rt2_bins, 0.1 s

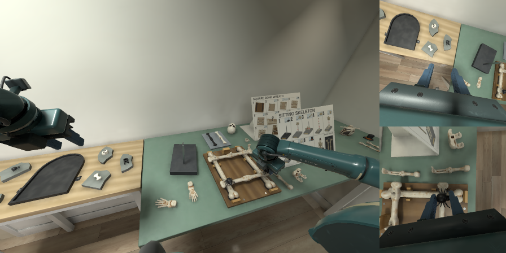R 398 -463 86, 11 -43 -90, -97 -25 0, 30. L 451 233 345, 49 1 -87, 1 -100 0, 43. Base. Camera 115 -22 570, 81 -21 -55, -25 -97 0

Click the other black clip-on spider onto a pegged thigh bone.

0 129 128 125 129 128 128 255 128 128 128 128 128 128 155 128 128 128
